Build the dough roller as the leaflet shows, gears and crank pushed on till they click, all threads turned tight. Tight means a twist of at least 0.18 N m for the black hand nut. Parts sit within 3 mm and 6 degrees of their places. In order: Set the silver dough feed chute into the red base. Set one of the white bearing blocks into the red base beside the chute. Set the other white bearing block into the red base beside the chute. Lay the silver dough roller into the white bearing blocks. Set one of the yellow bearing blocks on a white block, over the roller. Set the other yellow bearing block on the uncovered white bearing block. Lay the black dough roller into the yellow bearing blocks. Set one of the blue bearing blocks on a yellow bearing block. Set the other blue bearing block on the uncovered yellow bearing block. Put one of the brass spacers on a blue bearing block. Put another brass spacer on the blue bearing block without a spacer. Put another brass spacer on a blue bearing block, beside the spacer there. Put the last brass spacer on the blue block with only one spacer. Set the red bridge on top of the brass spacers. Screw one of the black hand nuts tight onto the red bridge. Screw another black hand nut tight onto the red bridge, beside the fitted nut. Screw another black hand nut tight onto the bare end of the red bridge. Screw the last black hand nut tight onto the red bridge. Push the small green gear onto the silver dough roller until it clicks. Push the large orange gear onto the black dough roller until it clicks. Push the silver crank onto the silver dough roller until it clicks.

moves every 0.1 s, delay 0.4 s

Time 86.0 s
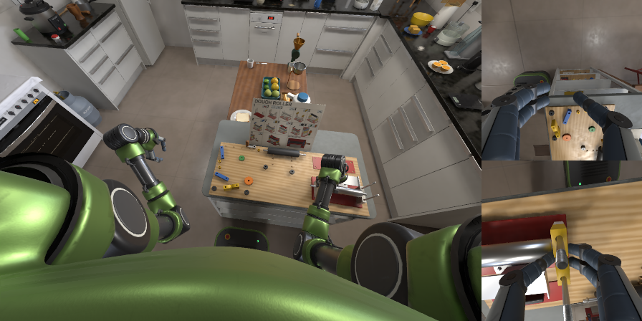C563 R606704319495600500402495518015t500483645i512515646m488515646e558657243 L402668345500600500527500596035t500526645i512474646m488474646e436655265 E508562

Rt500498500i500501500m500501500
R501499499t500497500i500503500m500503500
R501492499t500497500i500504500m500504500
R500482499t500492500i500509500m500509500
R495469499500498500500
R487462499500494500500
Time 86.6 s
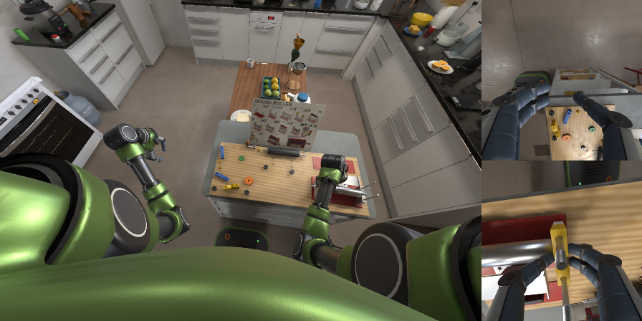C563 R606704319495600500402495518018t500481645i512517647m488517647e558657243 L402668345500600500527500596035t500526645i512474646m488474646e436655265 E508562

R468470499500486500500
R449486500500477500500
R435501500500471500500
R431507500500469499500
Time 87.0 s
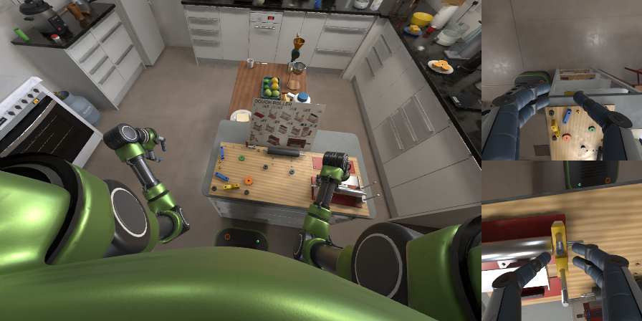C563 R606698319495600500402495517033t500474645i512525647m488525647e557656244 L402668345500600500527500596035t500526645i512474646m488474646e436655265 E508562

R431509500500469499500
R431509501501469500500
R431510501501469500500
R431510501501469501500
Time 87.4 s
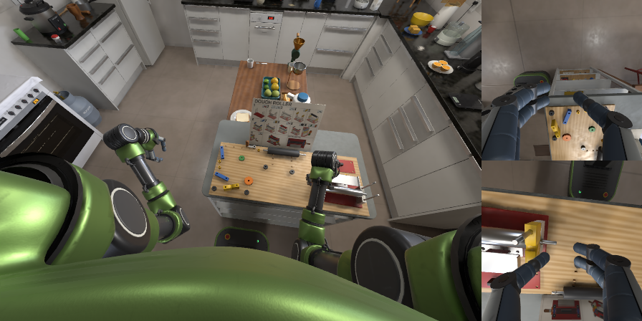C563 R589693319496600499401495491036t500473645i512526647m488526647e555657238 L402668345500600500527500596035t500526645i512474646m488474646e436655265 E508562

R430510501501469500500
R430509501501469501500
R430509501501468500500
R430509501501469501500
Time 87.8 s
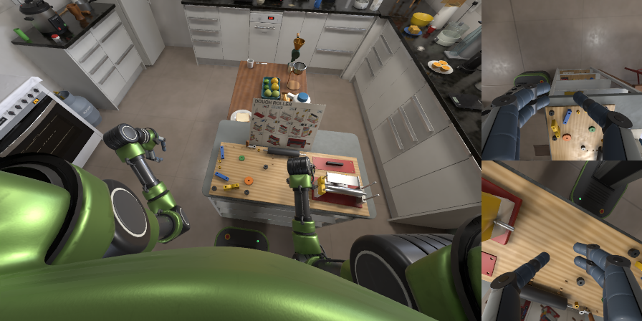C563 R565696320498600498411497455036t500473645i512526647m488526647e554657230 L402668346500600500527500596035t500526645i512474646m488474646e436655265 E508562

R430510501501469501500
R431510501501469501500
R431509501501468501500
R430509501501468501500
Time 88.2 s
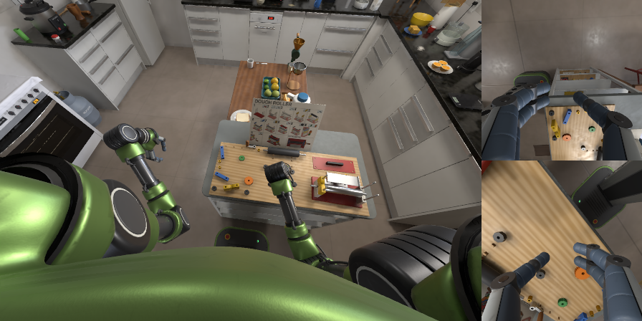C563 R542699321500600498433498426036t500473645i512526647m488526647e557656228 L402668346500600500527500596035t500526645i512474646m488474646e436655265 E508562

R430509501500469501500
R430509501501469501500
R432509501501470501500
R437510501501472501500
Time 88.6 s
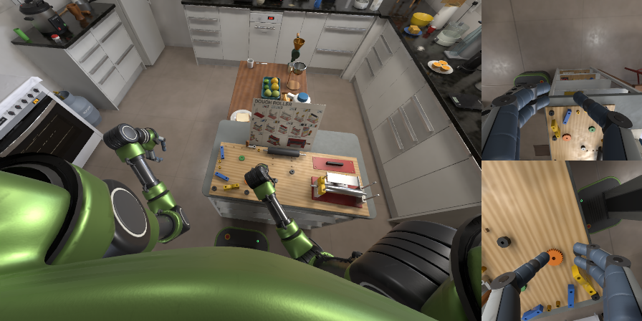C563 R518703321500600499464499407036t500473645i512526647m488526647e557657232 L402668346500600500527500596035t500526645i512474646m488474646e436655265 E508562

R453512501501479501500
R471514500500486501500
R488511500
hold
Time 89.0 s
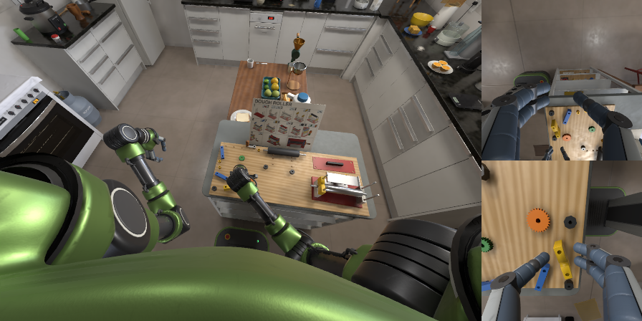C563 R494706322501600500500500400036t500473645i512526647m488526647e552657239 L403668346500600500527500596035t500526645i512474646m488474646e437655265 E508562

hold
hold
hold
hold
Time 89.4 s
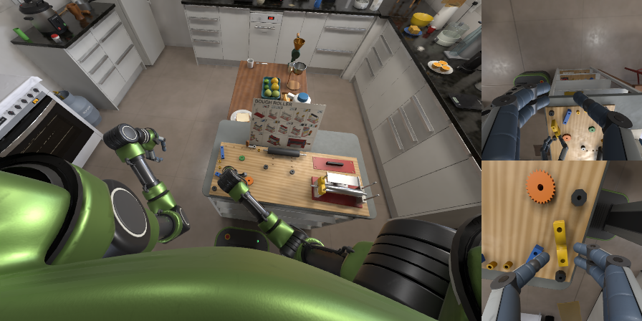C563 R484710322501600500516500401036t500473645i512526647m488526647e548656243 L403668345500600500527500596035t500526645i512474646m488474646e437655265 E508562

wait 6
R501499498
hold
hold
hold
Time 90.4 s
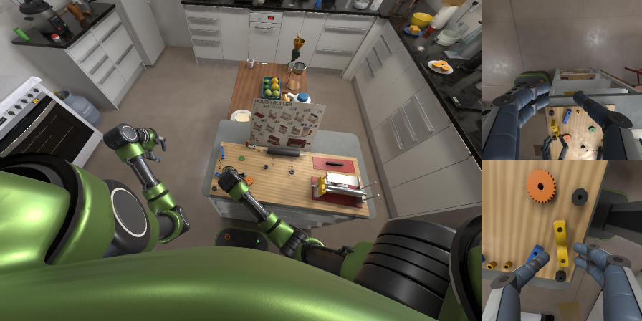C563 R484710322500600500516500401036t500473645i512526647m488526647e547656243 L403668345500600500527500596035t500526645i512474646m488474646e437655265 E508562

R502510499
R503521499
R504528499501499500500
R503527499
R502518499
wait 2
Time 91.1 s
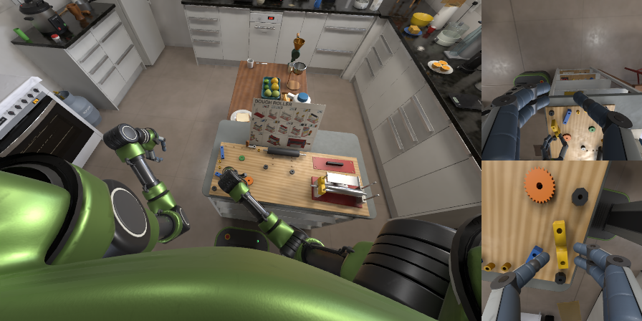C563 R484713322500600500516500401036t500473645i512526647m488526647e548656243 L403668345500600500527500596035t500526645i512474646m488474646e437655265 E508562

hold
R501500498t500504500i500495500m500495500
hold
Rt500504500i500495500m500495500
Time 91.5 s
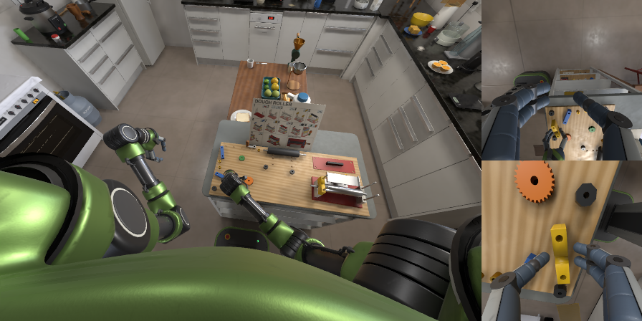C563 R485720322500600500517500401036t500473645i512526647m488526647e548656243 L403668345500600500527500596035t500526645i512474646m488474646e437655265 E508562

R501500499t500504500i500495500m500495500
Rt500504500i500495500m500495500
Rt500504500i500495500m500495500
Rt500504500i500495500m500495500
Rt500504500i500495500m500495500
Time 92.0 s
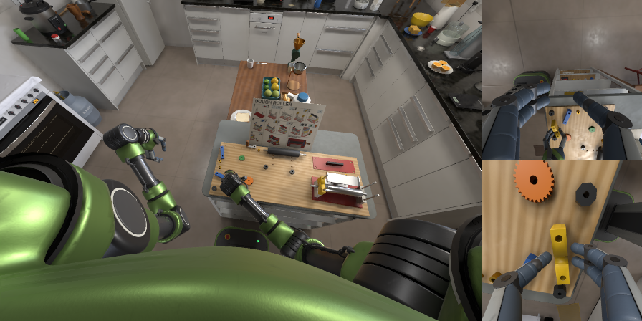C563 R485720322500600501517501401028t500477645i512522647m488522647e548656243 L403668345500600500527500596035t500526645i512474646m488474646e437655265 E508562

Rt500499500i500499500m500499500
R501498499500501500500t500504498i500496498m500496498
R502489499500502501500t500510496i500493497m500493497
R507478499500506501500t500514495i500491496m500491496
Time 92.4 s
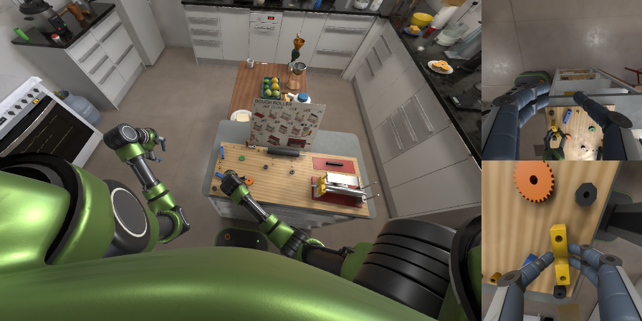C563 R485720322500600501517500401018t500481645i512516647m488516647e548656243 L403668345500600500527500596035t500526645i512474646m488474646e437655265 E508562

R523471500500518500500
R541470500500530500500t500512496i500491497m500491497
R556471500500536500500t500511496
R563472499500535500500i500490496m500490496
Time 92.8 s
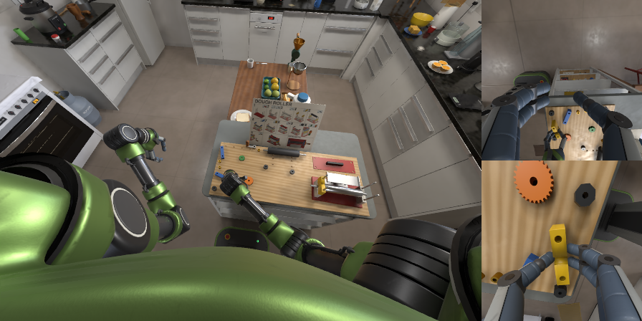C563 R485719322500600500515500401016t500482645i512515646m488515647e548656243 L403668345500600500527500596035t500526645i512474646m488474646e437655265 E508562

R565472498500531499500
R566472497500528499500
R566472497500526499500
R566473496500524499500
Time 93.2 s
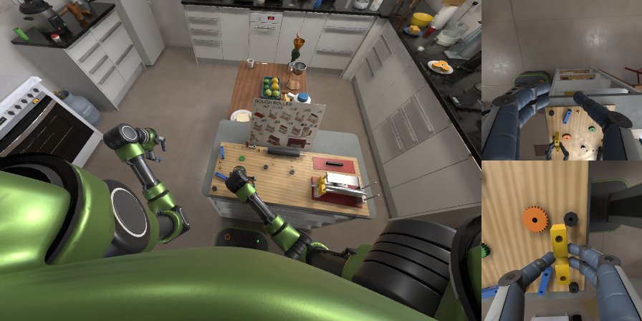C563 R499709323499600500483500401015t500483645i512515647m488515647e551657240 L403668345500600500527500596035t500526645i512474646m488474646e437655265 E508562

R566474496500523499500
R566474495500522500500
R567475495500521500500
R567475495500520499500
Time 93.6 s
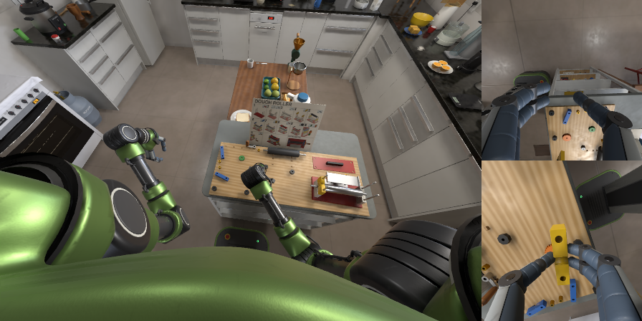C563 R521700322500600500452500412015t500483645i512515646m488515646e556657234 L402668345500600500527500596035t500526645i512474646m488474646e436655265 E508562

R567476495500520499500
R567476494500520499500
R567477494500520499500
R568478494500520499500
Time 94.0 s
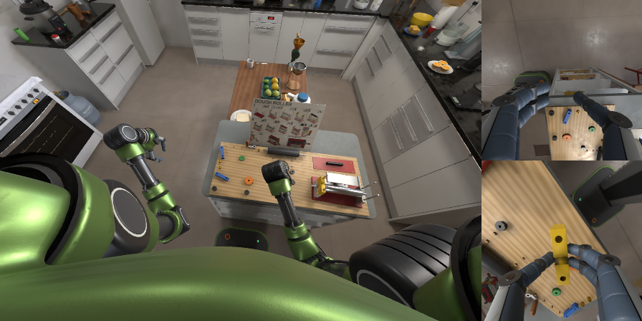C563 R543691321499600500431500427015t500483645i512515646m488515646e557657229 L402668346500600500527500596035t500526645i512474646m488474646e436655265 E508562

R568479494500520499500
R569480494499520499500
R569480494499520499500
R569481494500520499500
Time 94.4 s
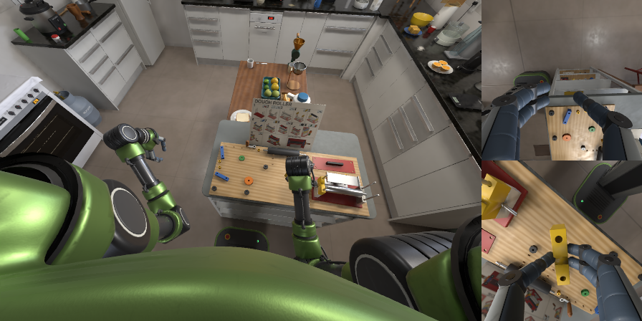C563 R565683319499600501416500445015t500483645i512515646m488515646e555657228 L402668346500600500527500596035t500526645i512474646m488474646e436655265 E508562

R569483494500520499500
R570484493500520499500
R570486493500521499500
R571487493500522499500
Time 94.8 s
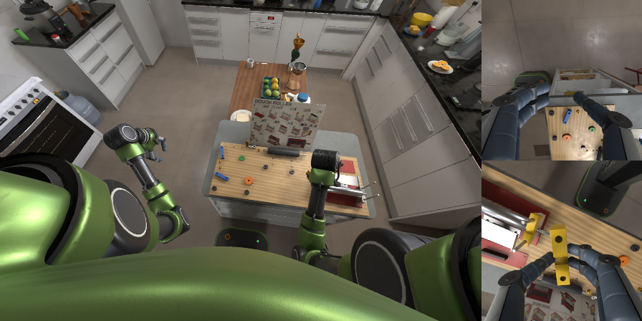C563 R588676317499600500406499467015t500483645i512515646m488515646e554657234 L402668346500600500527500596035t500526645i512474646m488474646e436655265 E508562

R571491492500523499500
R571493492499522499500
R570497491499517499500
R570501491500511499500
